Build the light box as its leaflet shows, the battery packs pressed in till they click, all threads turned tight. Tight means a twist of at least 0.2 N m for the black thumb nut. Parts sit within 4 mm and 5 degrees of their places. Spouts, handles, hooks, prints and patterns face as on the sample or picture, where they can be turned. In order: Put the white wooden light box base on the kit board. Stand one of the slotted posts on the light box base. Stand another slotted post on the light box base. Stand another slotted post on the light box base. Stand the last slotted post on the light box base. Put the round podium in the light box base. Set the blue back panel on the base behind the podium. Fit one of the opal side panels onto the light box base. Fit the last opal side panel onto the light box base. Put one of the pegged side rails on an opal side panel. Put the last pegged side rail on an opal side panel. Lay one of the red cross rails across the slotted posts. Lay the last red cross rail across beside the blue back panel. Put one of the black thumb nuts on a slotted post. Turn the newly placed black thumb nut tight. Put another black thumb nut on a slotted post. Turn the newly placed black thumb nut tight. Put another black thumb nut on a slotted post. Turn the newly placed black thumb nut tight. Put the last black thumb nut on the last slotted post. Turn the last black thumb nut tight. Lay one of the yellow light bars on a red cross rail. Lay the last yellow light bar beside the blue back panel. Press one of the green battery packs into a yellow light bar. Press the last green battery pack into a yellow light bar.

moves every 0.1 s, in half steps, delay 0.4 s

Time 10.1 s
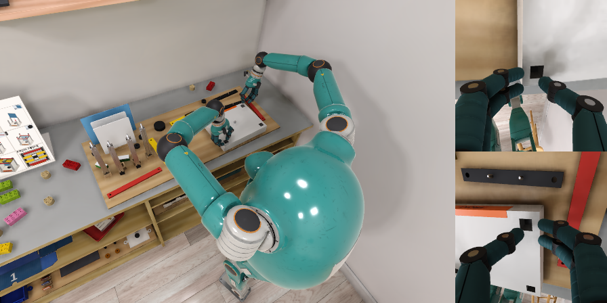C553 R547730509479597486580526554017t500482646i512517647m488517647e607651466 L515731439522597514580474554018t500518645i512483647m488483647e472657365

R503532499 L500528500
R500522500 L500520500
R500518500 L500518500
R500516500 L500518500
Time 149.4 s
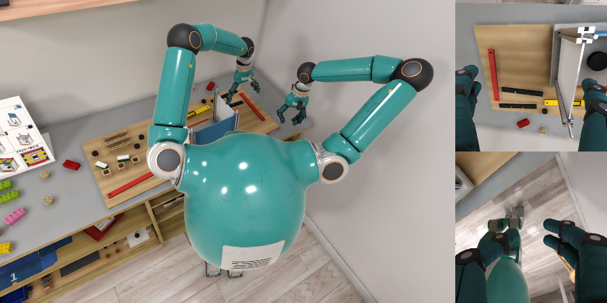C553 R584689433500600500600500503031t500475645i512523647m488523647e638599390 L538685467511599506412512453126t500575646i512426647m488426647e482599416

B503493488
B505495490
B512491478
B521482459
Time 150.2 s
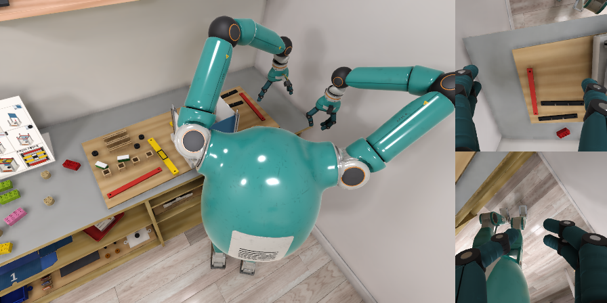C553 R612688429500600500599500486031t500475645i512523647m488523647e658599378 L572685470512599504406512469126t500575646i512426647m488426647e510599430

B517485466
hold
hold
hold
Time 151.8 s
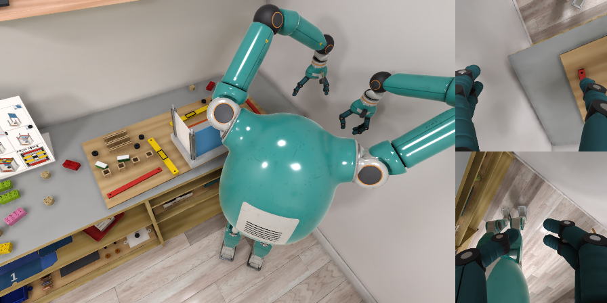C553 R645689426500600500593500463031t500475645i512523647m488523647e677599366 L613684477512599502401512493126t500573646i512428647m488428647e541597452

L406540561501528504500t500494500i500512499m500513497
L406542561504528505500t500493500i500512495m500512493
L406544561504526505500t500492499i500512489m500513486e429544535
L406546561503526503500t500491500i500513485m500512487
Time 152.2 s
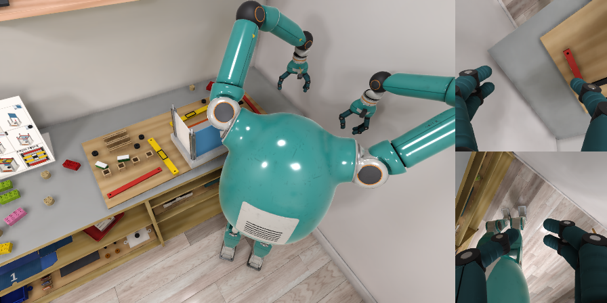C553 R645689426500600500593500463031t500475645i512523647m488523647e677599366 L593689490510599501401510512097t500559646i512445647m488446646e527599459

L406550561501528504500t500491496i500511489m500511491
L410548559501528504500t500490492i500510493m500509496
L411552559501528504500t500490489i500503498m500503499
L411554559503528503500t500488487i500505499m500504499
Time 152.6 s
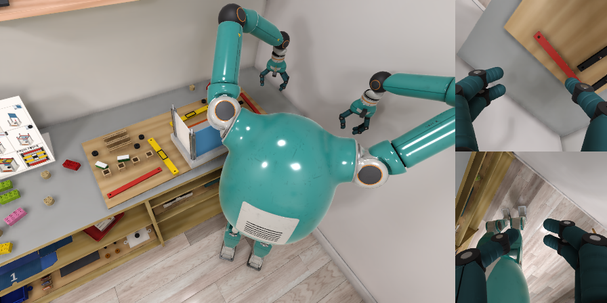C553 R645689426500600500593500463031t500475645i512523647m488523647e677599366 L572698504507600501405507532073t500552646i512460642m488462640e512607467

L410556559503528503500t500490491i500503500m500502500
L411558557501530504500t500492495
L415562556501530504500t500496500i500501500
L420564552502528506500t500499502i500505498m500506498
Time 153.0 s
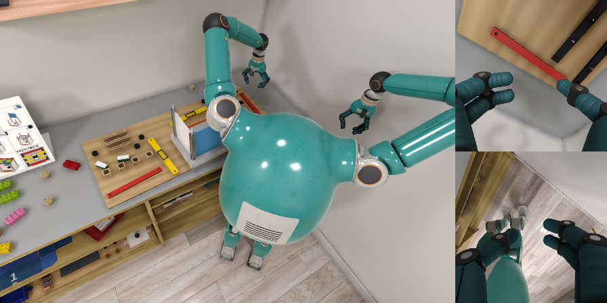C553 R645689426500600500593500463031t500475645i512523647m488523647e677599366 L552709516505600500414504551049t500539639i512473631m488473631e500617472

L429562547503526503500t500497500i500501500m500501500
L442558537503524503500m500499500
L458550528501520504500i500498501
L476538518501512502500
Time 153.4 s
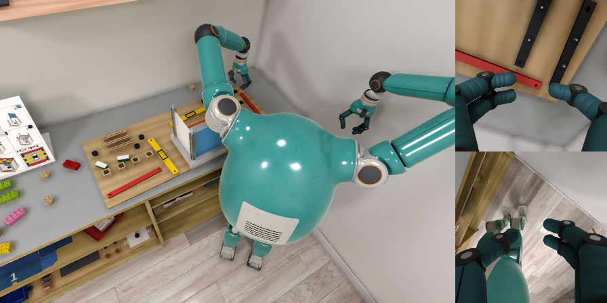C553 R645689426500600500593500463031t500475645i512523647m488523647e677599366 L533722529503600500426502568036t500528630i512475630m488475631e493630475

L490528507500506500500
L497514503
L500506500
hold
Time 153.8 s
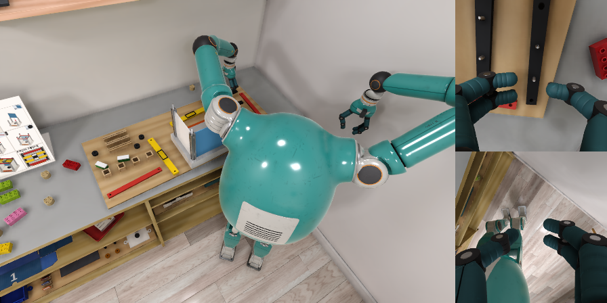C553 R645689426500600500593500463031t500475645i512523647m488523647e677599366 L521733537501600501438500578032t500526630i512477630m488477630e491641477

hold
hold
hold
L499518496
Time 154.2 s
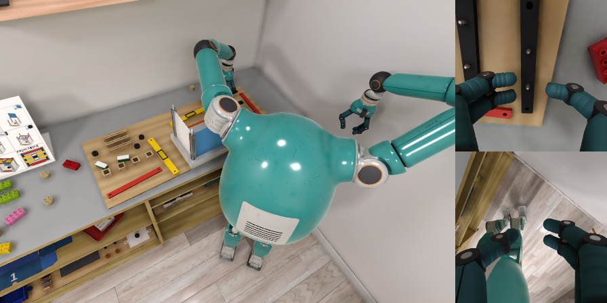C553 R645689426500600500593500463031t500475645i512523647m488523647e677599366 L519738538501600501441500581032t500525630i512476630m488475630e492645478

L498536492500498500500
L498542492
L497536497
L499532498
L500526500
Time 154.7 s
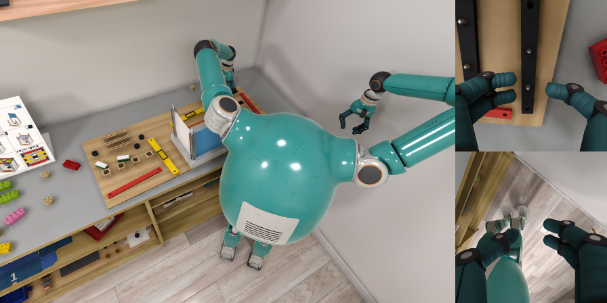C553 R645689426500600500593500463031t500475645i512523647m488523647e677599366 L519739538500600501441500581032t500525630i512476630m488475630e492645478

L500514500
hold
hold
hold
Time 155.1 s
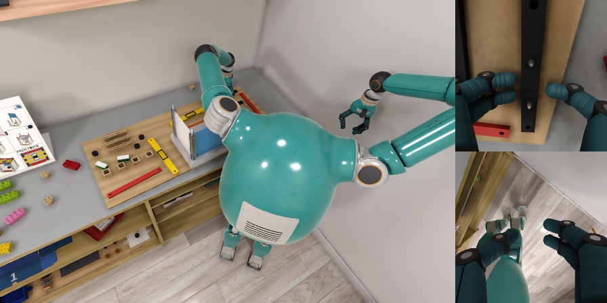C553 R645689426500600500593500463031t500475645i512523647m488523647e677599366 L518748537500600500441500580032t500525630i512476630m488475630e493650478

Lt500496500i500504500m500504500
Lt500495500m500505500
Li500505500
L500502500t500497500i500504500m500505500
Lt500498500i500504500m500504500
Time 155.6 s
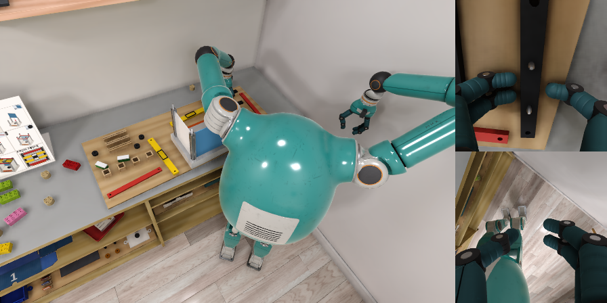C553 R645689426500600500593500463031t500475645i512523647m488523647e677599366 L518749537500600501441500580032t500525630i512476630m488475630e493652478

Lt500498500i500504500m500504500
Lt500497500i500504500m500504500
Lt500501500i500499500m500500501
Lt500494497i500505498m500505498
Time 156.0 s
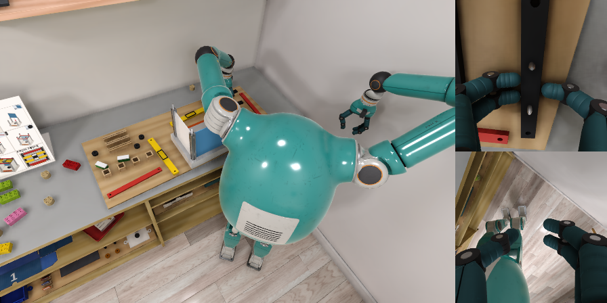C553 R645689426500600500593500463031t500475645i512523647m488523647e677599366 L518749537500600501441500580022t500520629i512481630m488481630e493652478

Lt500486491i500511494m500511494
Lt500480487i500517491m500516491
Lt500482488
Lt500481488i500517491m500517491
hold
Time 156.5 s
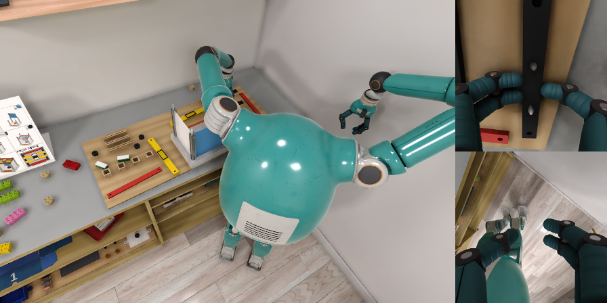C553 R645689426500600500593500463031t500475645i512523647m488523647e677599366 L518749537500600501441500580018t500519629i512484630m488484630e493652478

hold
R500498500 L500496500
L500488500
L500472500500498500500
L500458500
L498450501
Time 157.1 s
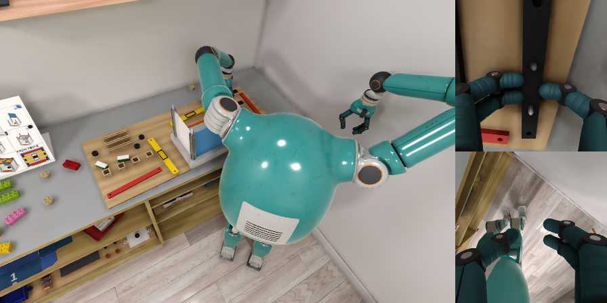C553 R645689426500600500593500463031t500475645i512523647m488523647e677599366 L518749537500600501441500580016t500518628i512484630m488484630e493652478

L500450500498500501500
L500460500
L502472499
L500486500
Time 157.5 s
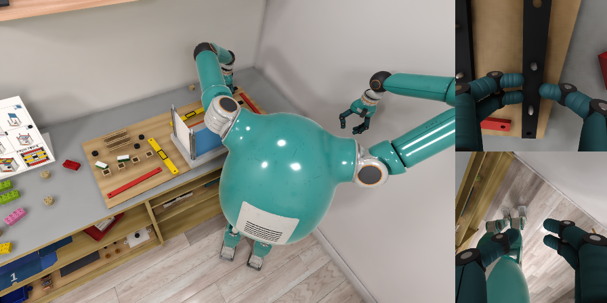C553 R645688426500600500593500463031t500475645i512523647m488523647e677599366 L518744537500600501440500580016t500518629i512484630m488484630e492648478

hold
L500500500
hold
B500500501
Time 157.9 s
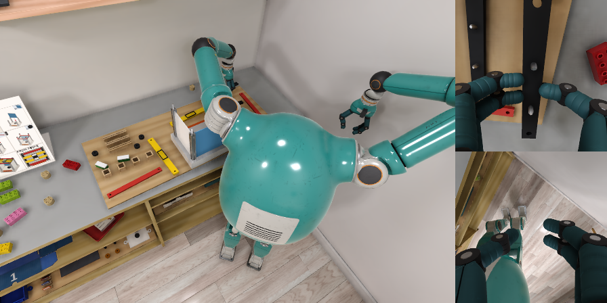C553 R645688426500600500593500463031t500475645i512523647m488523647e677599366 L518735537500600500440500580016t500518629i512484630m488484630e490642477

B499501509
B496503523
B493505539
B491507553
B490508563
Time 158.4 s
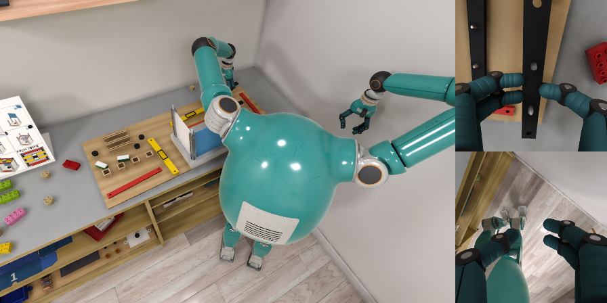C553 R645688427500600500593500464031t500475645i512523647m488523647e677599366 L518735537500600500440500580016t500518629i512484630m488484630e490642477

B489509569
B488509570
B488508567
B490507561
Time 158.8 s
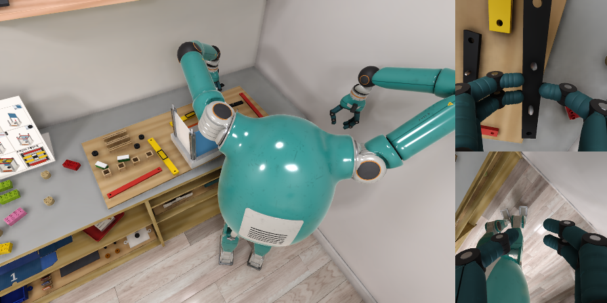C553 R634688434500600500597500476031t500475645i512523647m488523647e675599376 L494735527500600500430500572016t500518629i512484630m488484630e477642467

B492506550
B494505536
B497502519
L502500500500500502500 B499501509
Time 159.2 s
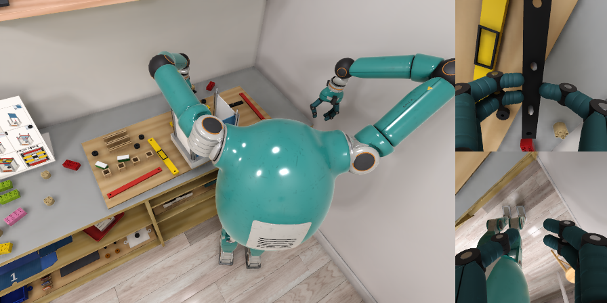C553 R616688443500600500600500496031t500475645i512523647m488523647e667599395 L460735506500600500417500556016t500518629i512484630m488484630e455642443

B500503514
B500506530
L494502499 B499510546
B499512559
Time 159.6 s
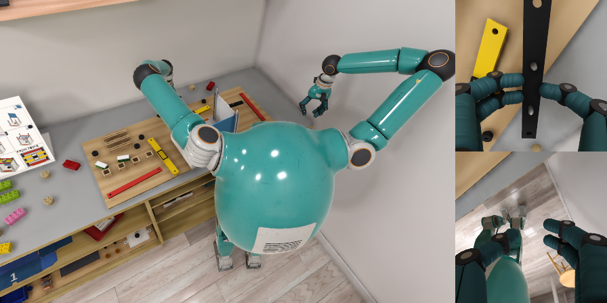C553 R607688446500600500600500505031t500475645i512523647m488523647e661599405 L446735495500600500412500548016t500518629i512484630m488484630e445642428

B499514567
B499514570
B498514569
B498513565
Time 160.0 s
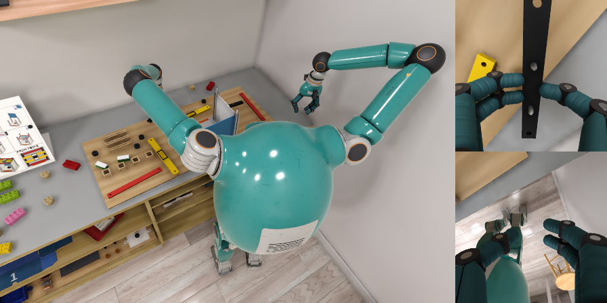C553 R598689450500600500599500513031t500475645i512523647m488523647e656599413 L434735485499600500409499541016t500518629i512484630m488484630e439642419

B499512556
B500509543
B500505527
B500502511
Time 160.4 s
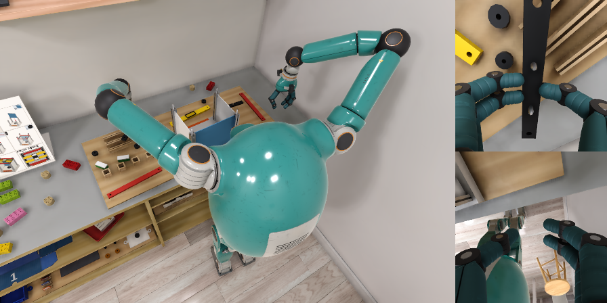C553 R574688456500600500594500533031t500475645i512523647m488523647e638599431 L406735457499600500402500522016t500518629i512484630m488484630e424642393

hold
hold
hold
hold
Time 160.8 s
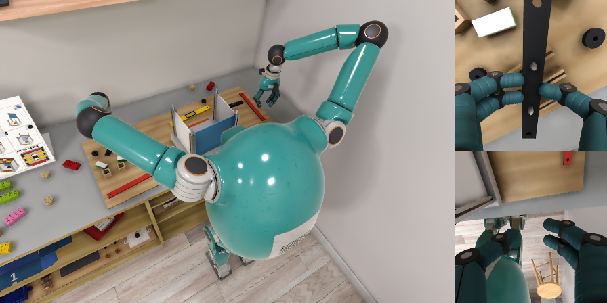C553 R557688457500600500589500546031t500475645i512523647m488523647e625599441 L391735435500600500400500508016t500518629i512484630m488484630e418642375

hold
hold
L514476499500498500500
L533452499500496500500
L557430499500490500500
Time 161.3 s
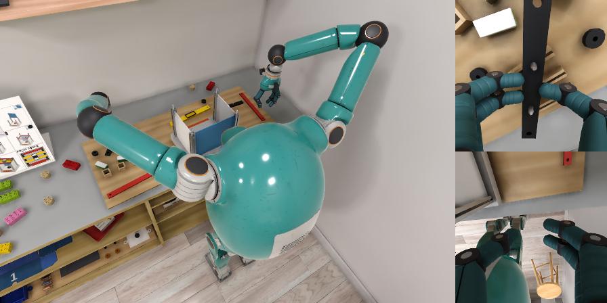C553 R558688457500600500589500545031t500475645i512523647m488523647e625599441 L391735435500600500400500508016t500518629i512484630m488484630e418642375

L578422496500484500500
L591416497500480500500
L598416496500478500500
L602418494498476499500
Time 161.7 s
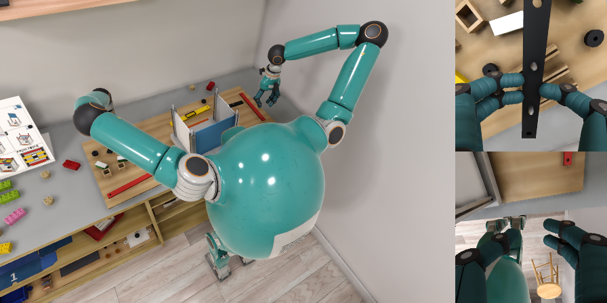C553 R558688457500600500589500545031t500475645i512523647m488523647e625599441 L396728435499600500400499506016t500518629i512484630m488484630e418637373

L604420495499476497500
L605424496499476497500e534436495
L608428495498474499500
L611430495498472499500
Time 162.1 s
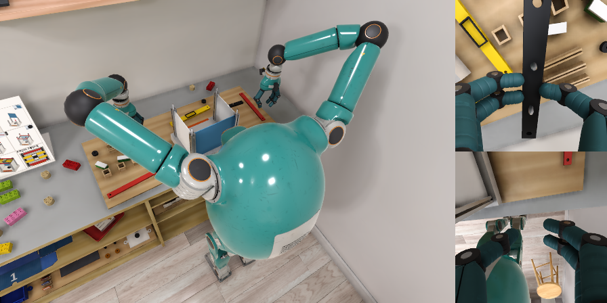C553 R558688457500600500589500545031t500475645i512523647m488523647e625599441 L416710434498600500400498491016t500518629i512484630m488484630e420621368

L613434496500472500500
L610440496500472500500
L607448497499472497500
L594466496499474497500
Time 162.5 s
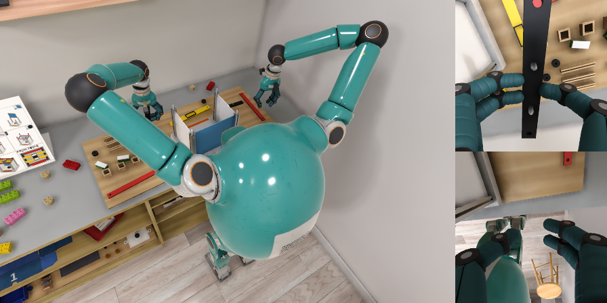C553 R558688457500600500589500545031t500475645i512523647m488523647e624599441 L439694433499600500404499473016t500518629i512484630m488484630e427607366

L578486496500476500500
L550504498500484500500
L526516499499490497500
L507514500
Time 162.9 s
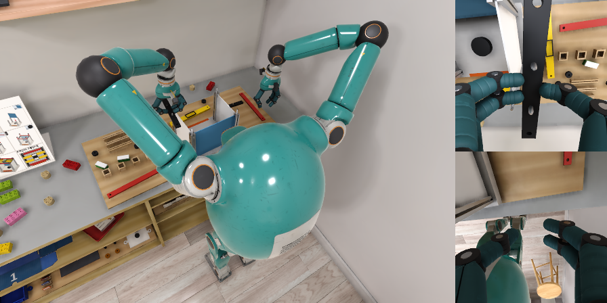C553 R558688457500600500589500545031t500475645i512523647m488523647e624599441 L462682432499600500411499454016t500518629i512484630m488485630e437596367

hold
L500500500
hold
hold
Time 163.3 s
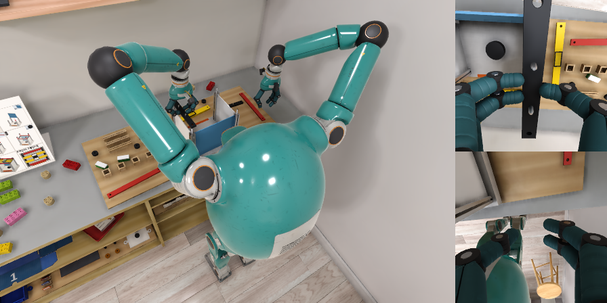C553 R558688457500600500589500545031t500475645i512523647m488523647e624599441 L472684432499600500417499444016t500518629i512484630m488485630e443593371

hold
L499498502
L501496503
L501498503
hold
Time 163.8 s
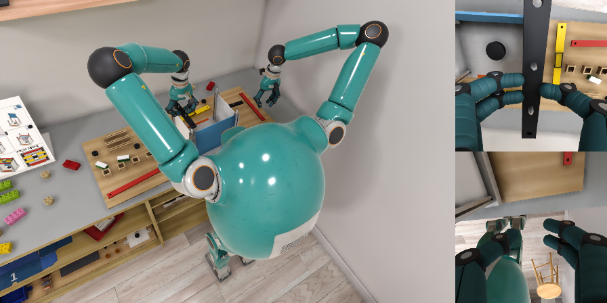C553 R558688457500600500589500545031t500475645i512523647m488523647e624599441 L472684432500600500417500444016t500518629i512484630m488485630e443593371

hold
hold
L500502500
L500506500501500503500
L497510501
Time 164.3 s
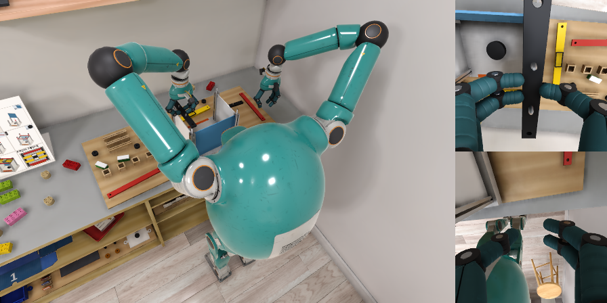C553 R558688457500600500589500545031t500475645i512523647m488523647e624599441 L472683432500600500417500444016t500518629i512484630m488485630e443593371

L497510501500500504500
L497512501
L500512500499498502500
L500512500
L500510500
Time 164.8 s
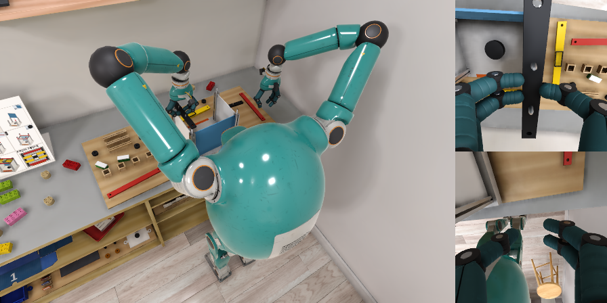C553 R558688457500600500589500545031t500475645i512523647m488523647e624599441 L471685432498600500417499444016t500518629i512484630m488485630e443593372

L500512500
L500512500
L498512499
L498512499
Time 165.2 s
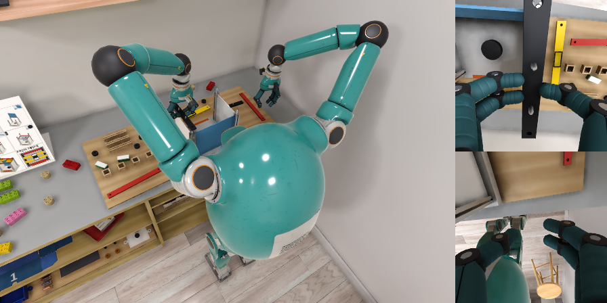C553 R558688457500600500589500545031t500475645i512523647m488523647e624599441 L471687432497600499417497444016t500518629i512484630m488485630e444594374

L500512500
L501512498
L501512498
L498514499
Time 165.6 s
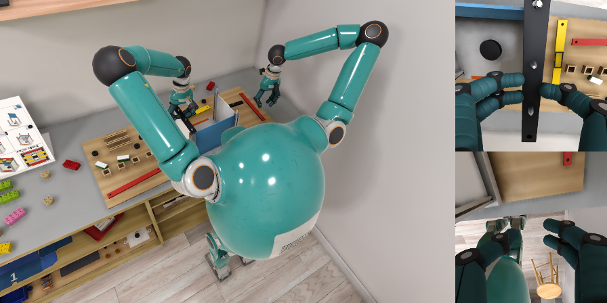C553 R558688457500600500589500545031t500475645i512523647m488523647e624599441 L471690432497600500417497444016t500518629i512485630m488484630e444594375

L500496500
hold
L499496502
hold
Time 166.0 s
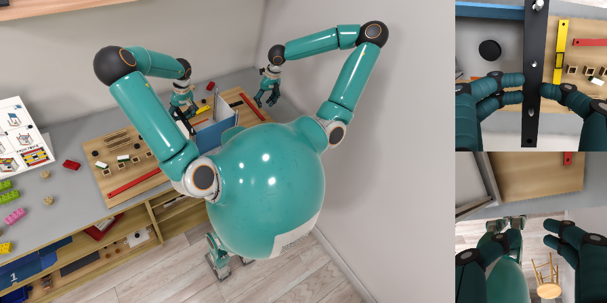C553 R558688457500600500589500545031t500475645i512523647m488523647e624599441 L471691432497600500417497444016t500518629i512485630m488485629e444595375

hold
hold
L500480500
L502464501
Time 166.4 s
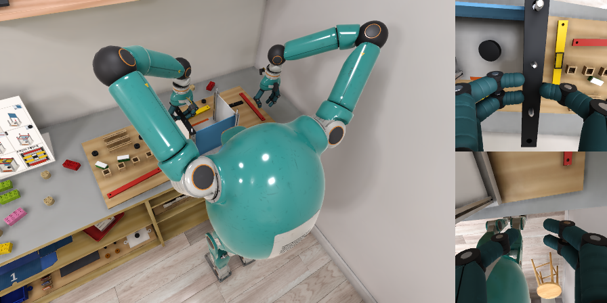C553 R558688457500600500589500545031t500475645i512523647m488523647e624599441 L471691432497600499417497444016t500518629i512485630m488485629e444595375

L502462501
L500472500
hold
L499496502
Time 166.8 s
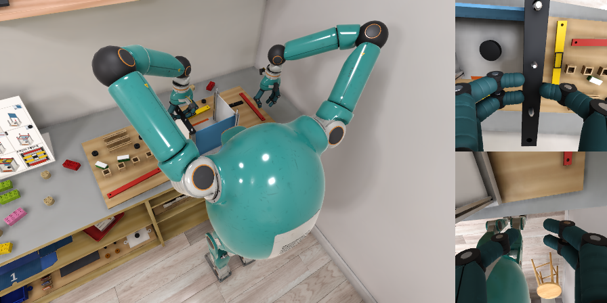C553 R558688457500600500589500545031t500475645i512523647m488523647e624599441 L471688432497600500417497444016t500518629i512485630m488485629e444595374

Lt500481488i500517489
hold
hold
hold
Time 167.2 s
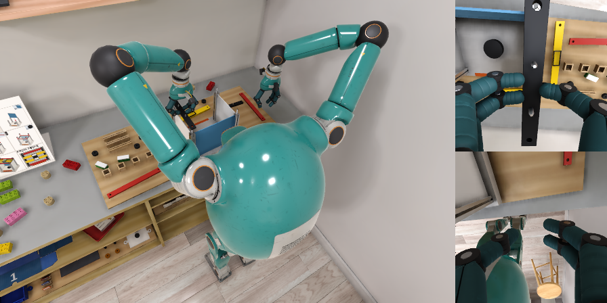C553 R558688457500600500589500545031t500475645i512523647m488523647e624599441 L471683432497600500417497444016t500518629i512485630m488485629e444593372

hold
L500502500
hold
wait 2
L500502500492500498500
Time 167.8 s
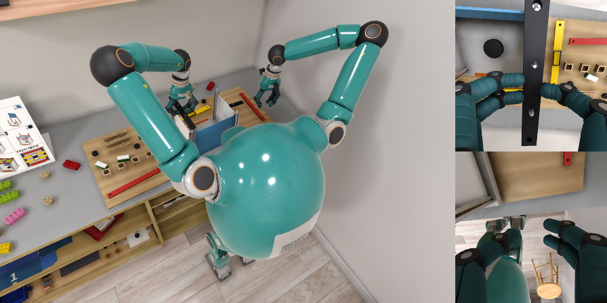C553 R558688457500600500589500545031t500475645i512523647m488523647e624599441 L471683432497600499417497444016t500518629i512485630m488485629e444593372

L500506500484500495500
L500506500483500494500
L499504502487500494500
hold
hold
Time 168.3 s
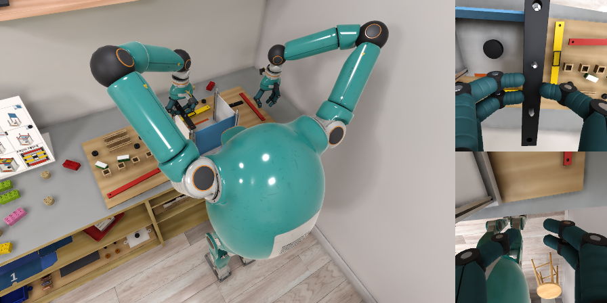C553 R558688457500600500589500545031t500475645i512523647m488523647e624599441 L471684432498600497417497444016t500518629i512485630m488485629e444593373

hold
hold
hold
L500504500498500499500
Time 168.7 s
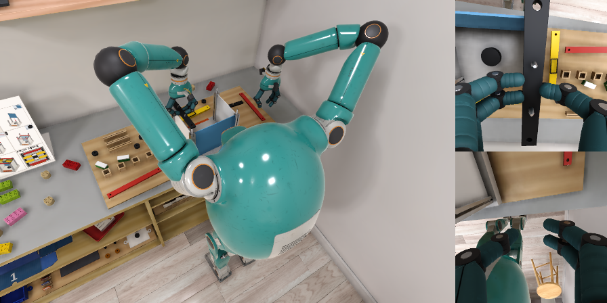C553 R558688457500600500589500545031t500475645i512523647m488523647e624599441 L471685432501599488417494444016t500518629i512485630m488485629e443596377

L501510498
L501512498
L500512500
L500512500
L500512500
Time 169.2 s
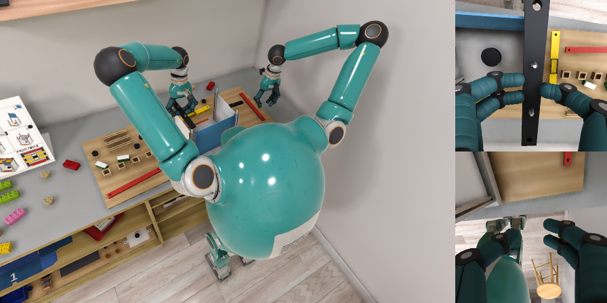C553 R558688457500600500589500545031t500475645i512523647m488523647e624599441 L471685432501599488417494444016t500518629i512485630m488485629e443596377

L500510500
L500512500
L500500500
L500496500
